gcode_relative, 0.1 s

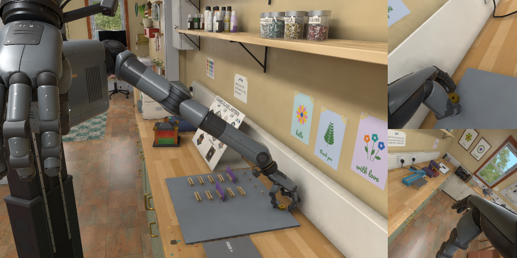R 477 -501 530, -1 0 -100, 50 -87 -1, 96, tips 17 -13 122, 29 106 123, 6 107 125, -18 107 121. L 722 276 24, 0 0 -100, -100 -5 0, 36, tips 17 -21 123, 26 -73 124, 6 -73 124, -13 -40 67. Base. Camera 740 -762 660, -31 89 -32, 94 33 0

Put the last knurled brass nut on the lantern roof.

G4 P0
